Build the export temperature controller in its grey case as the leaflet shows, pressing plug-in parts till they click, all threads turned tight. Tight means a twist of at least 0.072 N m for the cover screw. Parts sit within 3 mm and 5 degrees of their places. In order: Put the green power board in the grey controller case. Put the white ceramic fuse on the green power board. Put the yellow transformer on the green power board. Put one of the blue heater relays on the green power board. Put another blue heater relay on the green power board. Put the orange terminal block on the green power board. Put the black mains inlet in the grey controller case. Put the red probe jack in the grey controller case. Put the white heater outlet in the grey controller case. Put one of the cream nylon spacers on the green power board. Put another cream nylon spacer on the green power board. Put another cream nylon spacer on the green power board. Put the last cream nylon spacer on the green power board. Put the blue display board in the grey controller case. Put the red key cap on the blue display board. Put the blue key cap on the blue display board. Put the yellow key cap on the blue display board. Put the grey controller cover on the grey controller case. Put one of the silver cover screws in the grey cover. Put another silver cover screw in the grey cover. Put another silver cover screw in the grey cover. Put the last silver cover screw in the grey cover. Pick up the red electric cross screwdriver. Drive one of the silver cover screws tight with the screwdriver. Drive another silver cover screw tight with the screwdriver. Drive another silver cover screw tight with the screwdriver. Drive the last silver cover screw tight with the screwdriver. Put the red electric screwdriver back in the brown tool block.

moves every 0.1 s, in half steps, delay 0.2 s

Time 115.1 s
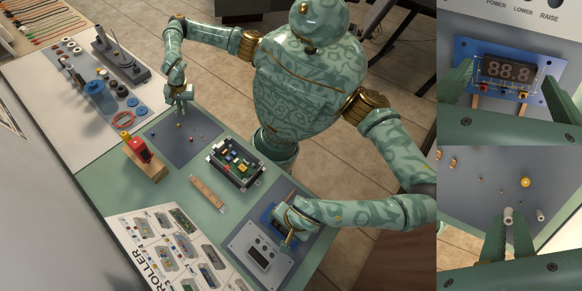C560 R468663388499600500400499501011e463615462 L558681273500600499429501570086e629615278

R589498403499504497500
R589500403498506499500
R589500403
R588500402497504501500
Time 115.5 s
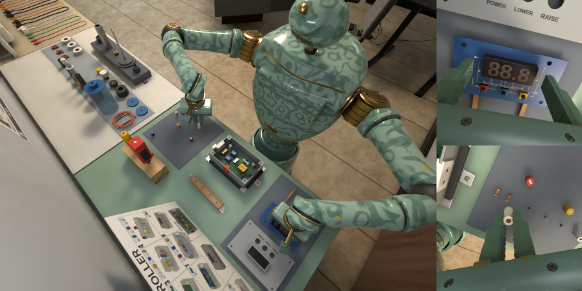C560 R486662367500600501400500505011e460612437 L558681273500600499429501570086e629615278

R588500402497506501500
R589500403498506499500
R588500405498504499500
R585500406497504501500
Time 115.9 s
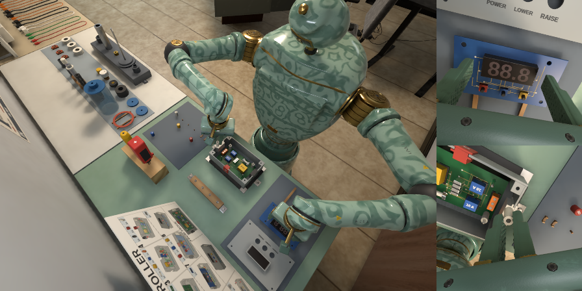C560 R503662348499600501400499508011e467611409 L558681273500600499429501570086e629615278

R580502409496504499500
R561520430496504499500
R542538456
R519534479
